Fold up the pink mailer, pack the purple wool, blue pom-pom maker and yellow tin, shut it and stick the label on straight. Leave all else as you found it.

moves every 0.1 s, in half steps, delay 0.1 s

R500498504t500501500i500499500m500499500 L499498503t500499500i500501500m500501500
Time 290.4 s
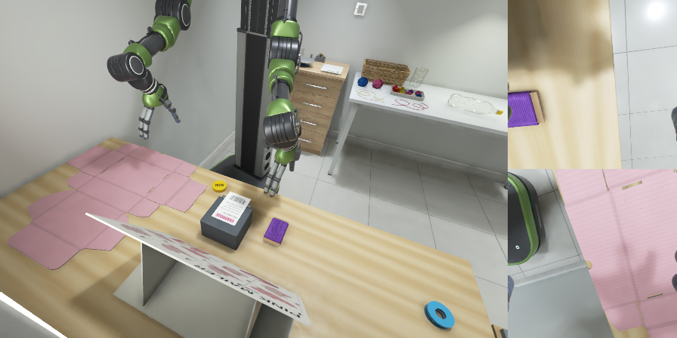C540 R426616439500600500442500418126t500425646i512574647m488574647e432535506 L537632392500600500558500581126t500575645i512426647m488426647e532552461

R484510504491500499500t500509500i500491500m500491500 L478502509493506505500t500491500i500509500m500509500
R462526503477502501500t500512500i500488500m500488500 L445512518483516511500t500488500i500512500m500512500
R443540515468500500500t500511500i500489500m500489500 L416514539477522518500t500489500i500511500m500511500
R433544536465498499500t500510499i500490499m500490499 L401510558479526522500t500489500i500511500m500511500
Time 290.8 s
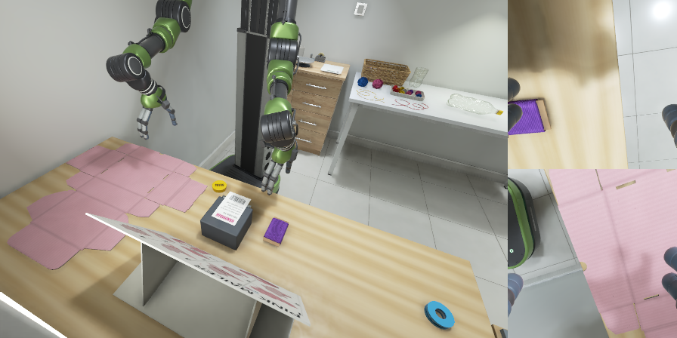C540 R423618438500600494442495419111t500435646i512563647m488563647e431537508 L532633393497600496561505579112t500565646i512436647m488436647e532553464

R433540558468494500500t500511500i500489500m500489500 L398502572481526523500t500489500i500511500m500511500
R439534573470490500500t500511500i500489500m500489500 L400496578484526524500t500489500i500511500m500511500
R447526582473488502500t500512500i500488500m500488500 L402490577482528525500t500489500i500511500m500511500
R452520589475486502500t500511500i500489500m500489500 L400484573479530528500t500489500i500511500m500511500
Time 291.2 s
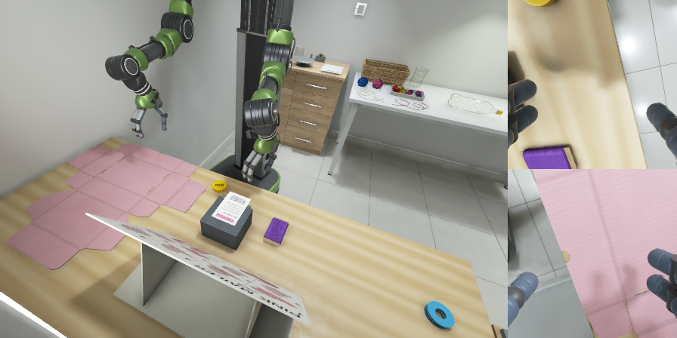C540 R413625446501597477444481419086t500448646i512551647m488551647e429549524 L516633404484598487570521568086t500552646i512449647m488449647e530561481

R453516591473486507500t500504500i500497500m500497500 L399480570475530530500t500497500i500502500m500502500
R450510590465486510500t500515498i500489499m500489499 L396476568474532532500t500486498i500511499m500511499
R448504590461484516500t500503500i500497500m500497500 L396474568474532532500t500498500i500502500m500502500
R448496590456484520500t500515498i500488499m500488499 L395474567476532531500t500486498i500512499m500512499
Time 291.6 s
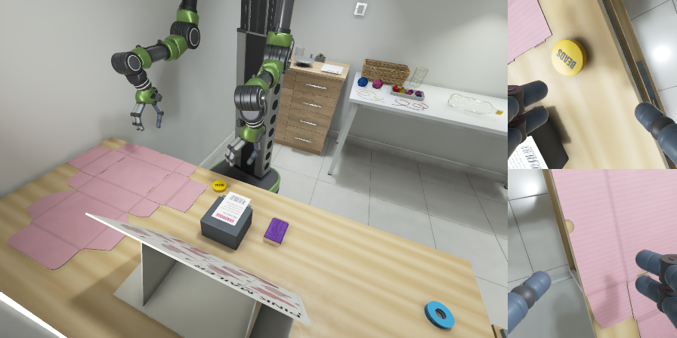C540 R405627459500592461452466419063t500461645i512540646m488540646e432559543 L499630414466592479576540552065t500541645i512459647m488459647e531565497

R448492590459482526500t500496500i500502500m500502500 L395478567479530532500t500503500i500499500m500499500
R450488590459480527500t500495500 L395482565481528532500t500503500
R450488590465480530500 L395488567482528531500
R452492589468478533500 L395496567484526530500
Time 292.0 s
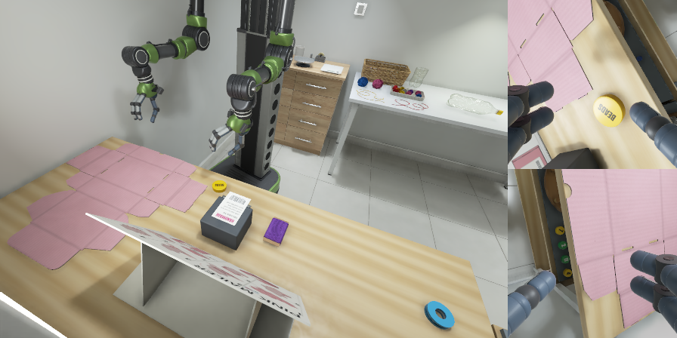C540 R397626473495581441466443425063t500460645i512540646m488540646e439565563 L482627424448582476574558534063t500541645i512460646m488460646e535566509

R452504589474480532500 L398508568488526529500
R453516586480480530500 L399518570494524526500
R462520570488486522500 L420520557496518521500
R477516544 L451514538
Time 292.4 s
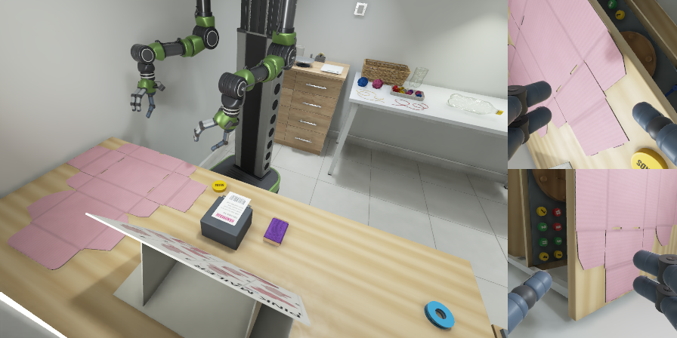C540 R389627486490570429484429432066t500458645i512541646m488541646e448566577 L465628435433571479569570520066t500542645i512459646m488459646e538566514

hold
hold
hold
hold
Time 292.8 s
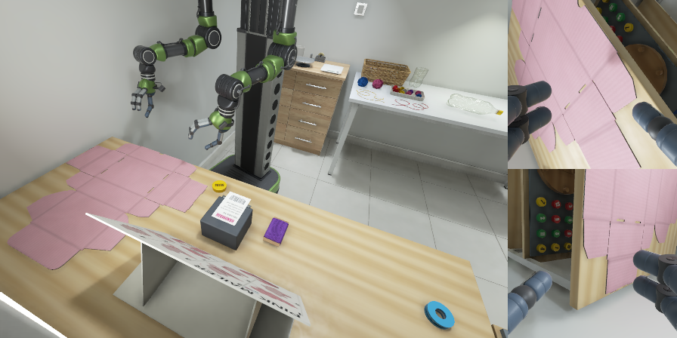C540 R387628490489568428489427433066t500458645i512541646m488541646e451565580 L461629438430568481566573517066t500542645i512459646m488459646e539565515

hold
hold
R501498502 L501498502
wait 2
B501499501
B507494508
R501498502 B519485519
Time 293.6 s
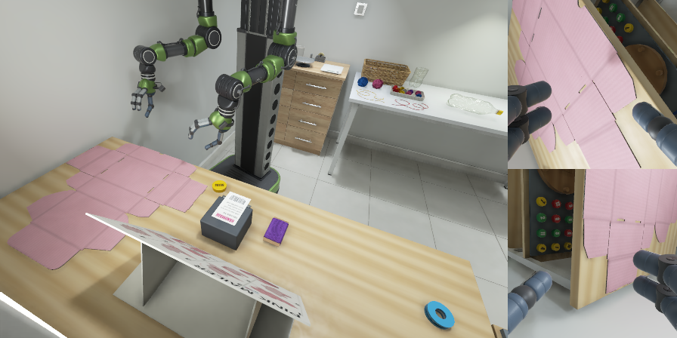C540 R387628490488568428489427433066t500458645i512541646m488541646e451565580 L461629438430568481566573517066t500542645i512459646m488459646e539565515

L498500501 B531475532
R490504497500500500500 B541468541
B546464546
R495504498 B547463546
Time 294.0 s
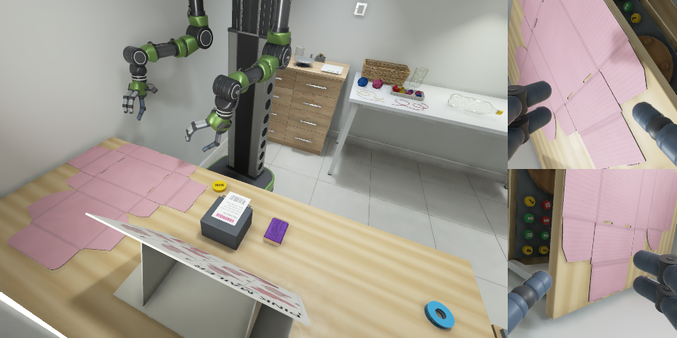C540 R380627478494568427494427432066t500458645i512541646m488541646e436565572 L458629432431568475564573522066t500542645i512459646m488459646e529565514

B542467542
B533474534
B521483523
hold
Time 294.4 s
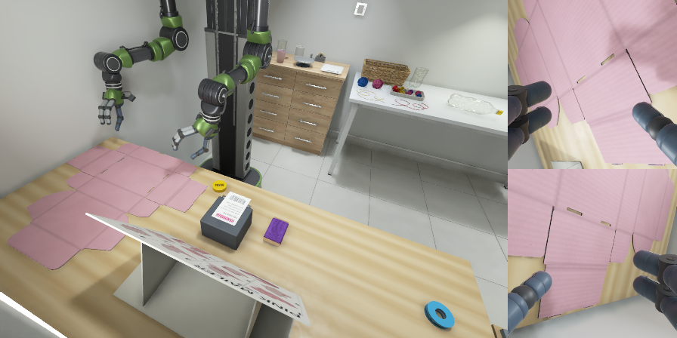C540 R368629456503568427502427432066t500458645i512541646m488541646e414565558 L450629420435569468562572530066t500542645i512459646m488459646e513565511

hold
R504496505
hold
hold
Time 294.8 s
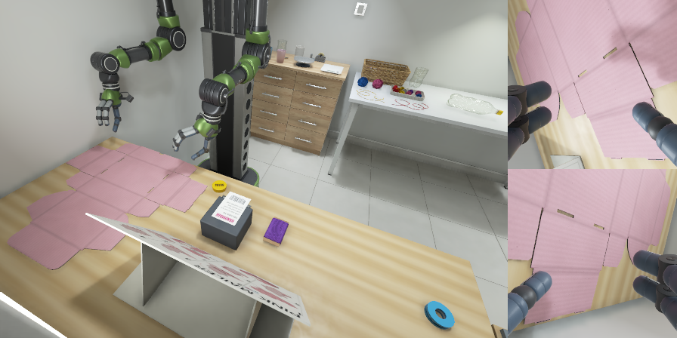C540 R369628454504568427504427432066t500458645i512541646m488541646e412565556 L452629420435568466561573531066t500542645i512459646m488459646e511565511

hold
hold
hold
hold
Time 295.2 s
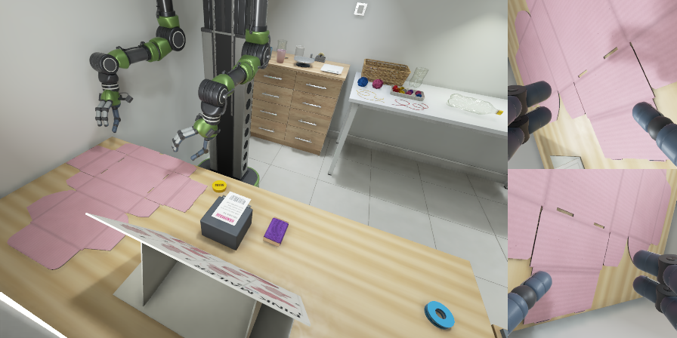C540 R367628453504568427504427432066t500458645i512541646m488541646e411565555 L451629419435569466561573531066t500542645i512459646m488459646e511565511

hold
hold
hold
hold
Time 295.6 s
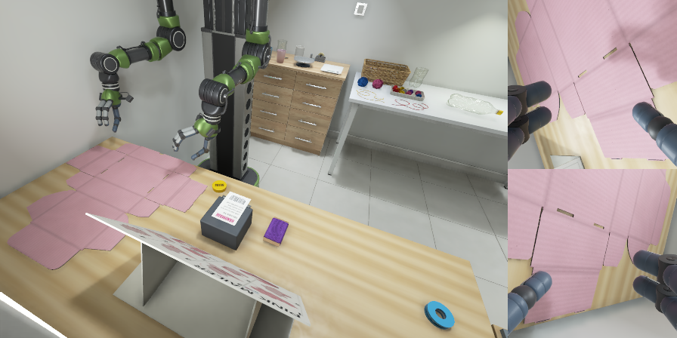C540 R368628454504568427504427432066t500458645i512541646m488541646e411565555 L452629419435568466561573531066t500542645i512459646m488459646e511565511

R501504502 L501504502
R501518502e500518500 L502518504e500518500
R502538504e500536500 L502538504e500536500
R501554502e500552500 L501554502e500552500
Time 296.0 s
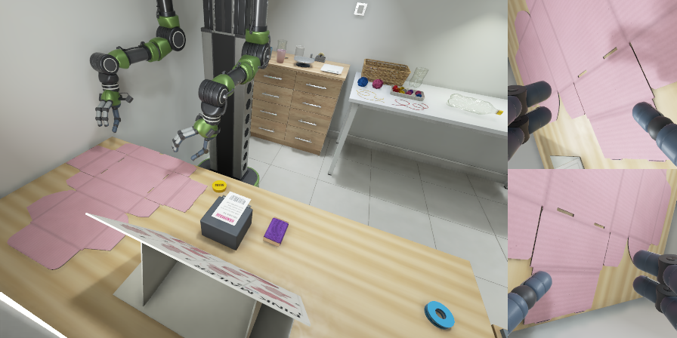C540 R368629454504568427504427432066t500458645i512541646m488541646e411566555 L451630419435568466561573531066t500542645i512459646m488459646e511566511

R501558502e500558500 L501558502e499558498
R501552502e500558500 L500552500e500558500
R501536502e501544502 L501536502e501544502
hold
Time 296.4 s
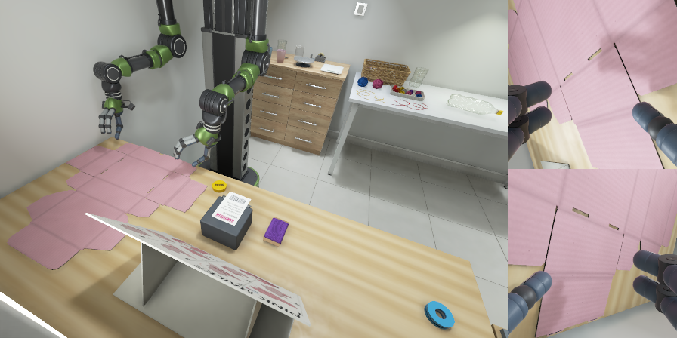C540 R368638454504568427504427432066t500458645i512541646m488541646e411574555 L451639419435568466561573531066t500542645i512459646m488459646e511574511

hold
hold
hold
R491524499500494500500 L500520496
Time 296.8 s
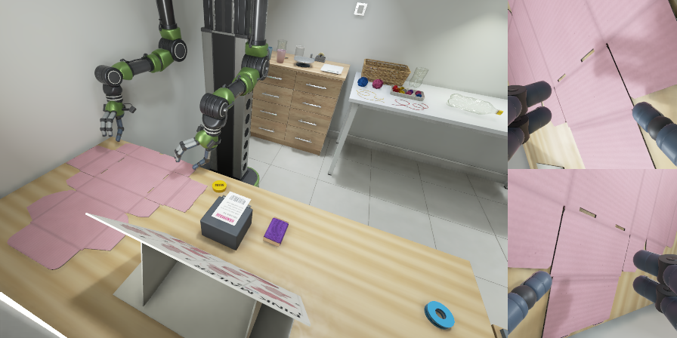C540 R368640454504568427504427432066t500458645i512541646m488541646e411577555 L452641419435568466561573531066t500542645i512459646m488459646e511577511

R483544496500488500500 L498536490
R486550497 L495542493
R494538496 L492534497
R507522497 L489520505
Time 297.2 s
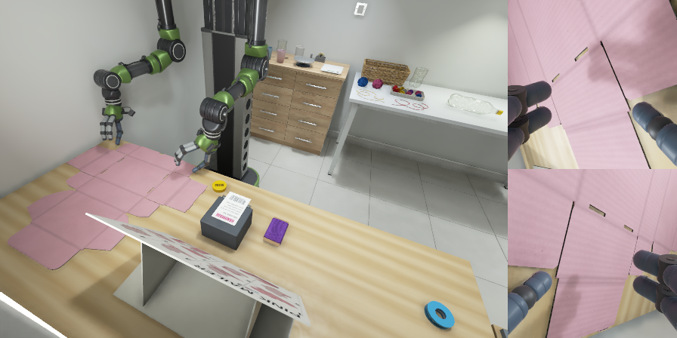C540 R366645453507568427507427432066t500458645i512541646m488541646e410577553 L451645418435568466561573531066t500542645i512459646m488459646e510577509

R516508496 L486508508
R518502497 L485502511
R517502495t500498501 L485502511
Lt500501501
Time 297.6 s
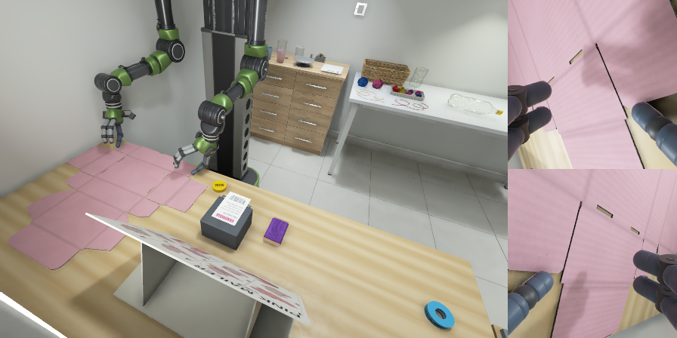C540 R367647453507568427508427432065t500459645i512541646m488541646e409577552 L450647418436569466561573531065t500542645i512459646m488459646e510577508

R521504504500502496500 L491504510502502504500
R552506542498512494500 L509506516504512505500
R579506578498524494500 L524506522504522505500
R580506580497524493500 L524506522505522507500t500498501
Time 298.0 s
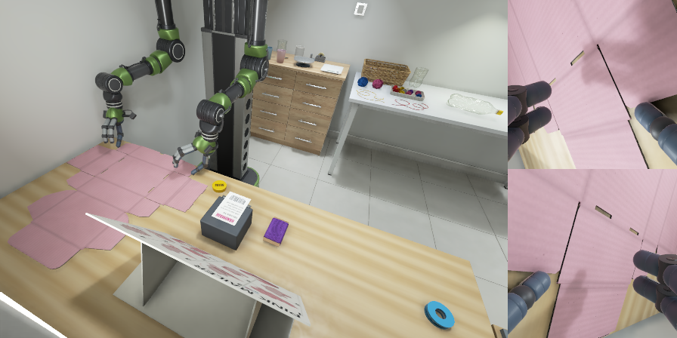C540 R368647453505569428509428431067t500457645i512541646m488541646e410577554 L450647418436569466563572529067t500544645i512459646m488459646e510577508

R551502555 L519504516502514506500
R508500531 L522500502
R482496520t500497500 L526496489t500502500
R476476516t500497500 L525476488t500503500
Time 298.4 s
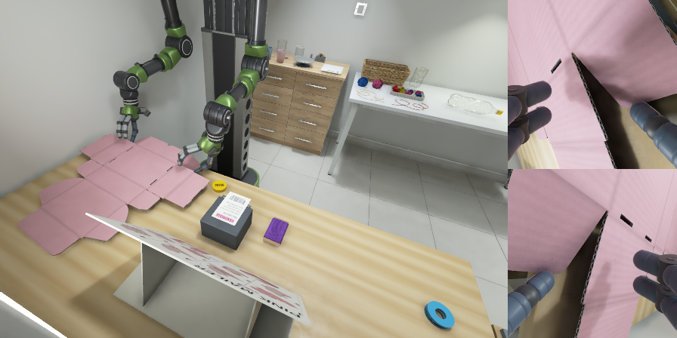C540 R377647463499568427501427432064t500460646i512541646m488541646e416575566 L453647421432568474564573523064t500540646i512459646m488459646e510577510

R484456509500498500500t500496500 L516456498t500503500
R500452485504488500500t500499500 L495452536
R514464460507474501500 L475466582
R522476439512462502500t500501500 L457486617t500500499
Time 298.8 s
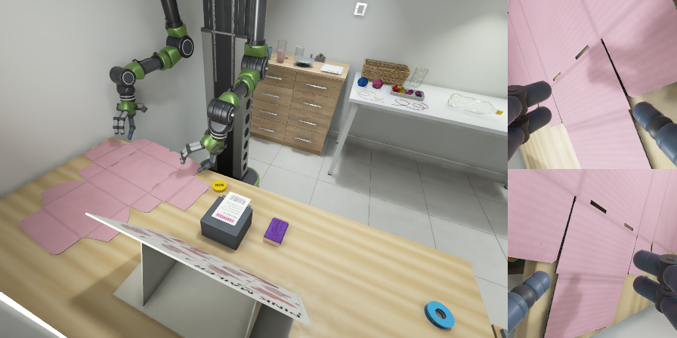C540 R374643465501569427501427431067t500457646i512541646m488541646e418575566 L456642420432568474564573524066t500543646i512459646m488459646e511577511

R527484428512458502500 L445500630
R525490425513466501500 L436512628t500499500
R527496424514476503500 L431518617
R526498422514482503500 L437522584504502494500
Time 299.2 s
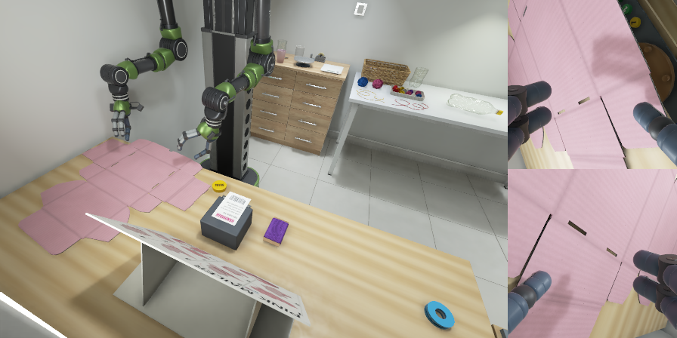C540 R378640454514573433516432429066t500457646i512541646m488541646e411577556 L448641439432569474564573524066t500542645i512459646m488459646e519575522

R529500423515486505500 L448520552507502484500
R526502422515486505500 L456520525509500479500
R527506424515488505500 L460520514510500477500
R526508422515488505500 L473514509508500482500
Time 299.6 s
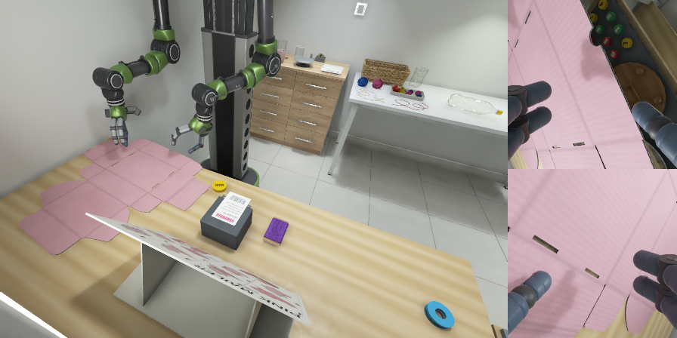C540 R383640442518578441523438425066t500457646i512541646m488541646e405577543 L439645450436573476569568526066t500542646i512459646m488459646e522576519

R528510421515488505500
R537514411518484506500 L495500504
R543522405520484507500
R539536421518486508500
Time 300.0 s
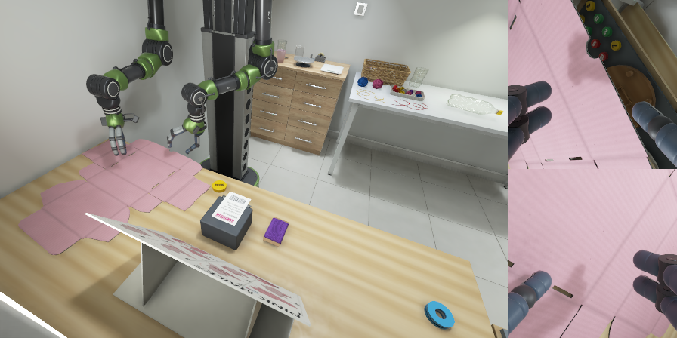C540 R387642429520584449530445422066t500457646i512541646m488541646e402575528 L436647451442579478574562528066t500542646i512459646m488459646e519577514

R528548447516490508500
R514550477
R505542491
R503530501
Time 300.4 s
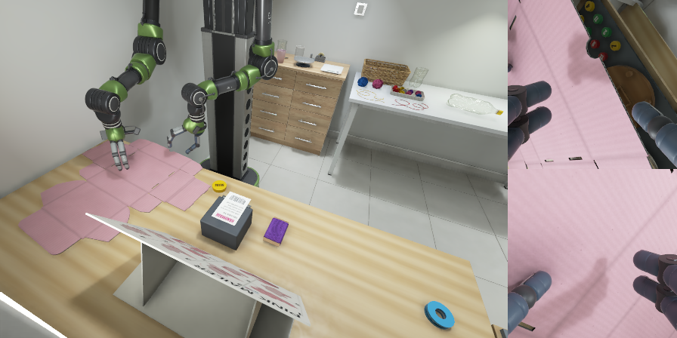C540 R392649419519589459538454419065t500459645i512541646m488541646e401569511 L436647451443579478574561528066t500542646i512459646m488459646e519577514

hold
Rt500494501
R504522498497498497500t500492502
Rt500491502
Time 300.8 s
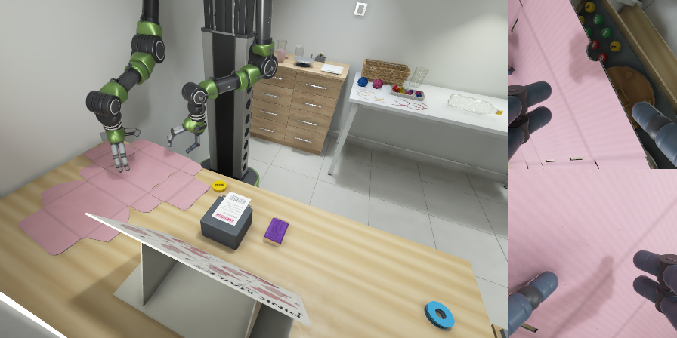C540 R391650419518590461538457418060t500464644i512541646m488541646e401568508 L436647452442579478574562528066t500542646i512459646m488459646e519576514

Rt500490502
Rt500489503 L499500498
Rt500488503
Rt500487503
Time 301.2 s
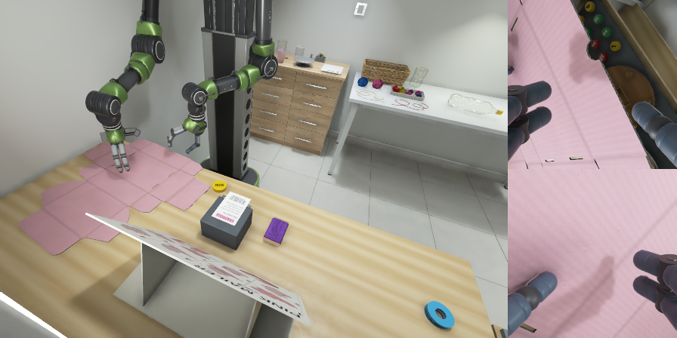C540 R392650419518590461539457418061t500462644i512541646m488541646e401568508 L436647451442579478574562528066t500542646i512459646m488459646e519577514

L498504494
Rt500486502
Rt500486502
Rt500485501
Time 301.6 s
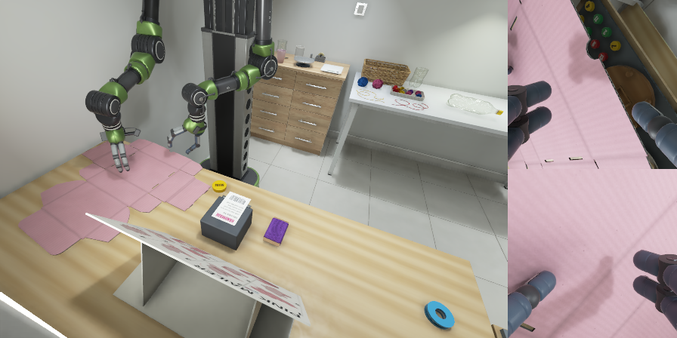C540 R392649419518590461539457418063t500461645i512541646m488541646e401568508 L436647451442579478574562528066t500542646i512459646m488459646e518577514

Rt500485501
Rt500485501
Rt500484501
L497510497
Rt500483501 L497534493
L491552482501500502500
L484544466498500505500
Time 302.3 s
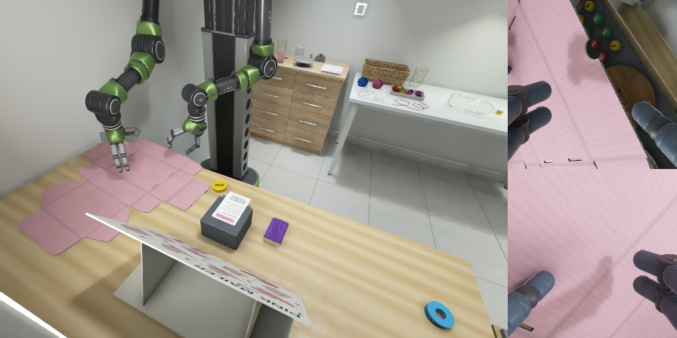C540 R392649419518590461539457418064t500460646i512541646m488541646e401568507 L436648451442579478574562528066t500542646i512459646m488459646e518577513

Rt500483500 L478520457497500508500
Rt500482500 L482486462495500513500
L489460472493496516500
Rt500482500 L495442476492488518500
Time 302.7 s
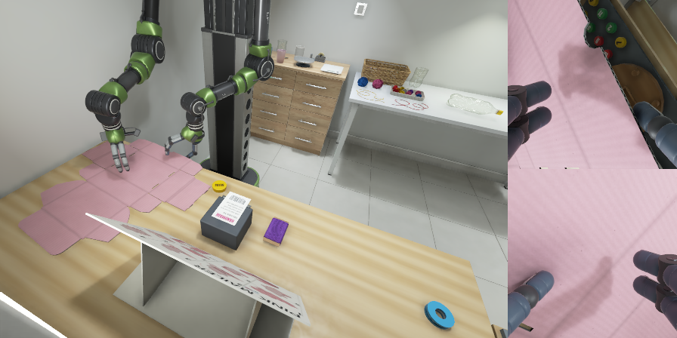C540 R392649419518590461539457418064t500459646i512541646m488541646e401568507 L433653445439576477571565527066t500542646i512459646m488459646e514577511

L490430470492482518500
Rt500482500 L481424458494484511500
Rt500481500 L469424446497490503500t500496500
L459434431499496498500t500494500
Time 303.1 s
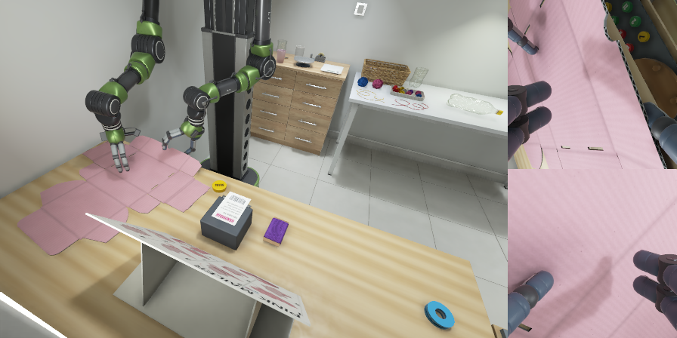C540 R392649418518590461539457419065t500459646i512541646m488541646e401568507 L432644441435570470563572529070t500546646i512459646m488459646e516577513

L450452421502500495500
L448474415t500493499
L451496416502500495500t500493499
Rt500480499 L454514426502500495500t500493500
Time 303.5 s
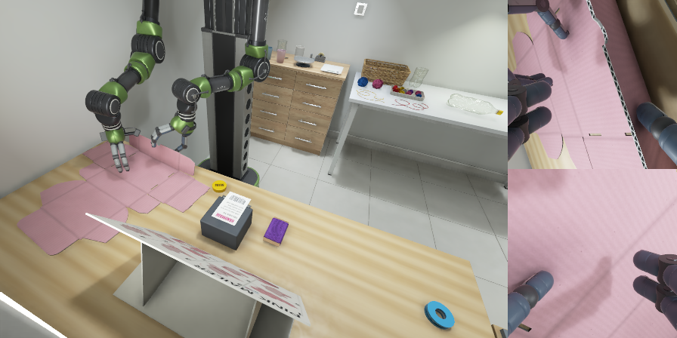C540 R392649418518590461539457419065t500459646i512541646m488541646e401568507 L426635431437571469564570531068t500545645i512459646m488459646e509578505

L462520440
L475514460t500493500
L491500482499498498500
Rt500480499 L505476502500492496500
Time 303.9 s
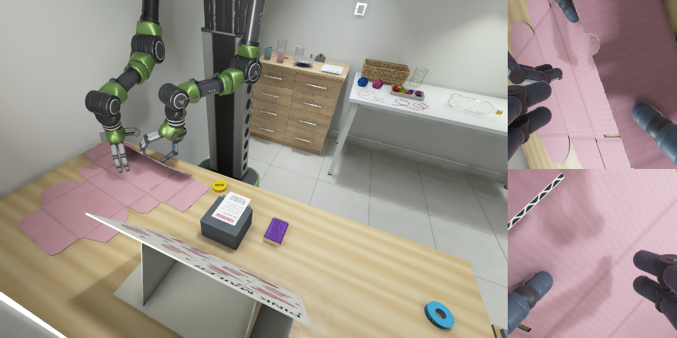C540 R392649418518590461539457419065t500459645i512541646m488541646e401568507 L421637421438573471566568532064t500541645i512459646m488459646e500577496

Rt500479500 L518452517501486493500t500498500
L525438524503480492500t500500501
L542438517505482491500t500501501
L574452496509488490500t500502501
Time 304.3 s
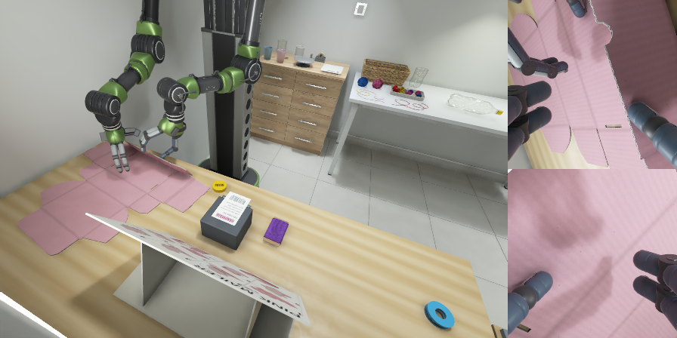C540 R392649418518590461539457419065t500459645i512541646m488541646e401568507 L423632422442575468565566536062t500538645i512459646m488459646e501577497

L606458485509496490500
L625444499508504494500t500502500
L623418525503510501500t500502499
L613396553495514509500
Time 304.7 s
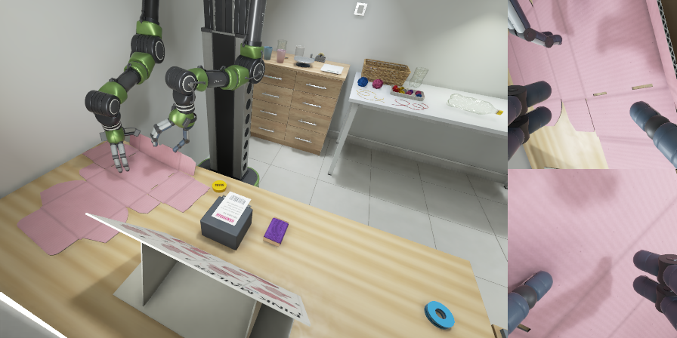C540 R392649418518590461539457419065t500458645i512541646m488541646e401568507 L437624422447579468567562542064t500540646i512459646m488459646e505577501

Rt500479499 L594408565488520513500
L569462563489524515500t500501500
L540530544490524513500
L507594512494520511500
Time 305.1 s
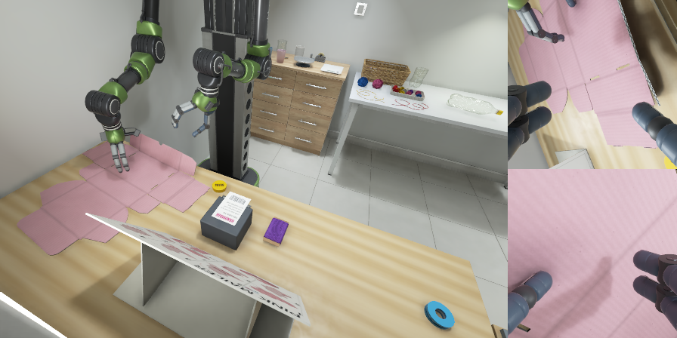C540 R392649418518590461539457419066t500458645i512541646m488541646e401568507 L453610430440574471566567533066t500542645i512459646m488459646e514577514

L483634485
L472654468496508506500
Rt500478499 L470644469
L478600479
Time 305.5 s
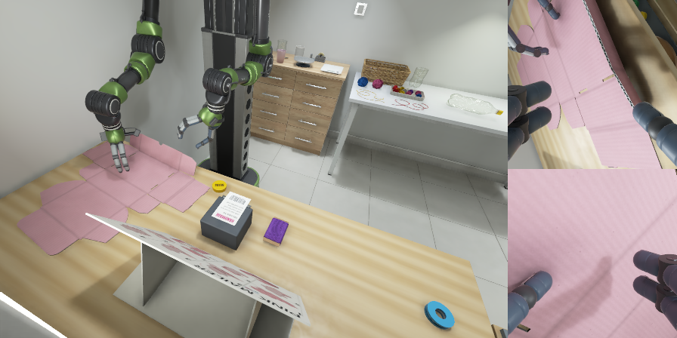C540 R392649418518590461539457419066t500458645i512541646m488541646e401568507 L453627431433570475565571525066t500542645i512459646m488459646e515576518

hold
hold
hold
hold
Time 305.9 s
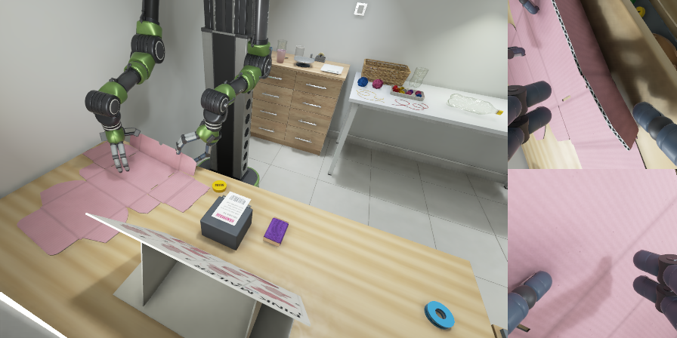C540 R392649418518590461539457419066t500458645i512541646m488541646e401568507 L451639428432569475565572524066t500542645i512459646m488459646e513577515

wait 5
L498498494500502500500
L497500488
L493522477
L486542467500502500500
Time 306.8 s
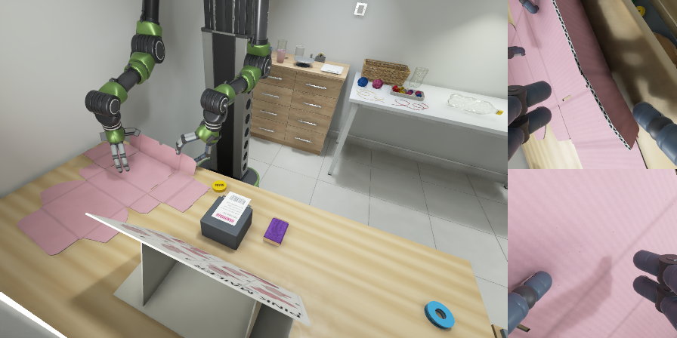C540 R392649418518590461539457419066t500458645i512541646m488541646e401568507 L450639427432569475565572524066t500542645i512459646m488459646e513577514

Rt500479500 L475538450501502497500
L465516435502502495500
L452494431503504492500t500496500i500503500m500503500
L443484439504508488500t500490499i500508500m500508500
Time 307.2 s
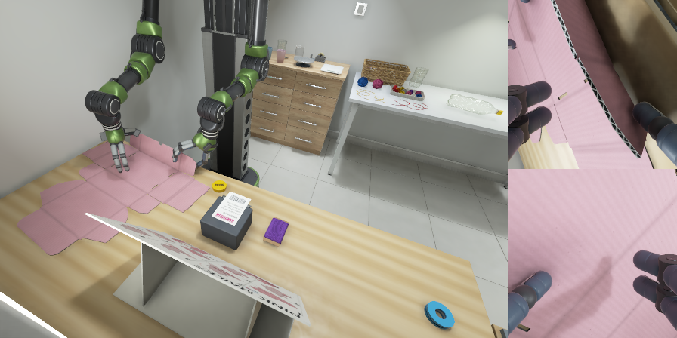C540 R392649418518590461539457419066t500458646i512541646m488541646e401568507 L448644421432570476566572523066t500542645i512459646m488459646e509578507

L431482457505514485500t500480496i500515498m500515498
L422482474505520481500t500479495i500516497m500516497
L428486493505522481500t500485497i500511498m500511498
Rt500479499 L438490508505522481500t500509503i500494502m500494502
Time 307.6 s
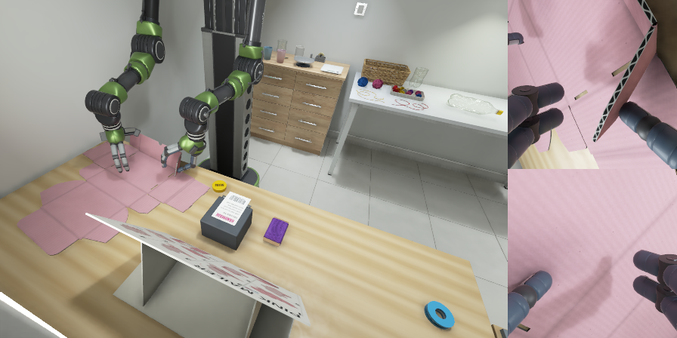C540 R392649418518590461539457419066t500458646i512541646m488541646e401568507 L438642413436575482572566521038t500527643i512472645m488472645e502577494

L449494519503522481500t500516505
L455496523504522483500t500514504i500494502m500494502
L459500527502524484500t500507502
L464504532501526482500i500501500m500501500
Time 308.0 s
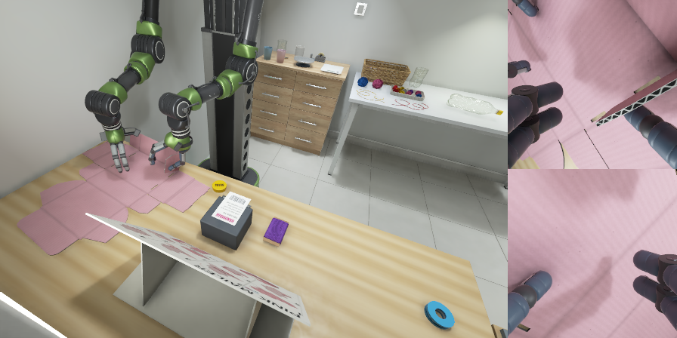C540 R392649418518590461539457419066t500458646i512541646m488541646e401568507 L430640415443581490580558512051t500536646i512468647m488468647e496575488

L467506535501528482500t500500501
L468508539501530480500t500497500i500503500m500503500
L473514550500534478500t500494499
L476520557499536477500t500493499i500505500m500505500
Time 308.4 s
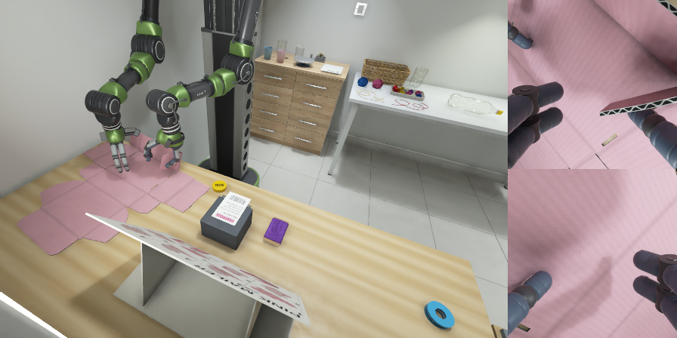C540 R392649418518590461539457419066t500458646i512541646m488541646e401568507 L424641420450587499587550500052t500538647i512469647m488469647e492574486

L486522560498534479500t500493499
L493524552499528483500t500497499i500501500m500501500
L497518536t500493498i500505499m500505499
Rt500479498 L499508518t500491497i500507498m500507498
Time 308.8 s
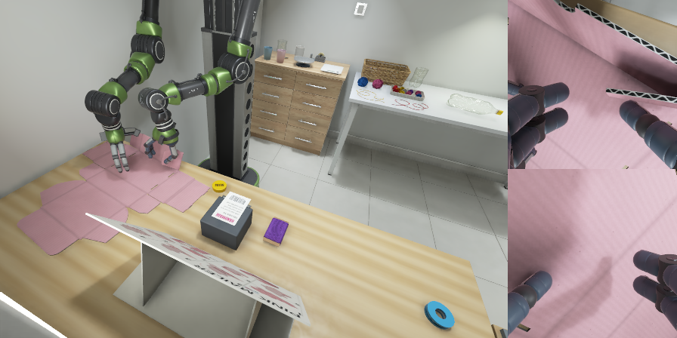C540 R392649418518590461539457419066t500458646i512541646m488541646e401568507 L422644429461592506590540483041t500531646i512473647m488473647e490574487

L500484496502496504500t500494499i500504499m500504499
L502462480502486510500t500501500i500498500m500498500
L502446469502478516500t500506501i500493501m500493501
L503440464503474518500t500507501i500493501m500493501
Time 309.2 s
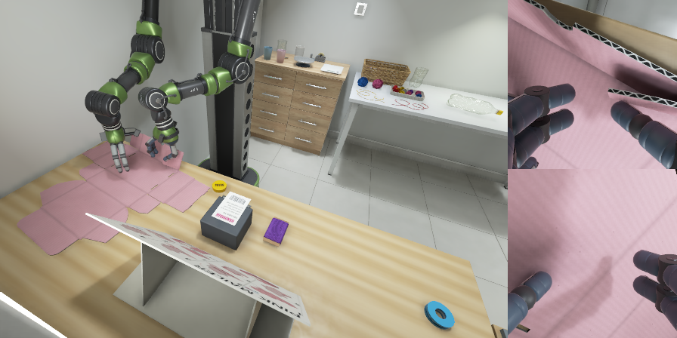C540 R392649418518590461539457419066t500458645i512541646m488541646e401568507 L422643431461592507590540483030t500524644i512477646m488477646e490574488

L502438458503472523500t500510501i500492501m500492501
L504438453502470525500t500509501
Rt500479500 L506438450501470528500t500504500
L507440443500470526500t500502500i500496500m500496500
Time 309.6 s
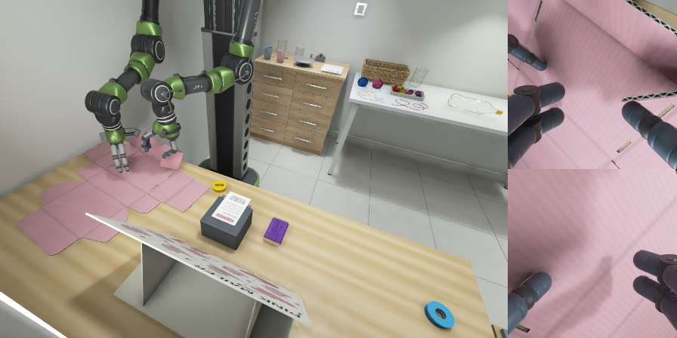C540 R392649418518590461539457419066t500458645i512541646m488541646e401568507 L423634424450587502587550497049t500535645i512469647m488469647e493574488

L515448416502472521500t500506500i500491500m500491500
L521462383504474516500
L524500363506482515500
Rt500478500 L520540358507488517500
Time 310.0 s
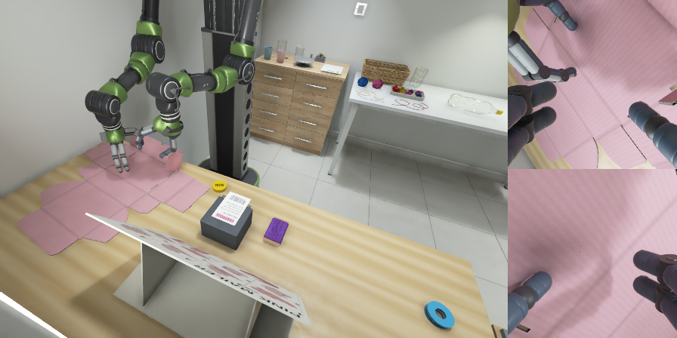C540 R392649418518590461539457419066t500458645i512541646m488541646e401568507 L424625412440580494579560510062t500540646i512461647m488461647e493574484

L514576365501490519500
Rt500479500 L510594371497490519500
L516600375490486517500
L522592381486484514500
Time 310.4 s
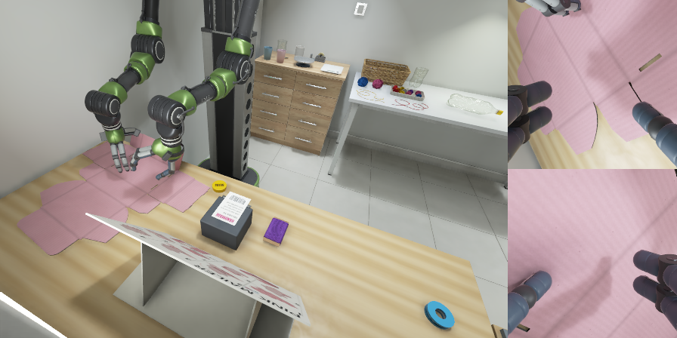C540 R392649418518590461539457419066t500458646i512541646m488541646e401568507 L427633390433574492572568516065t500542646i512459647m488459647e490568468

L521564414486486508500
L513536452491490504500
Rt500479499
hold
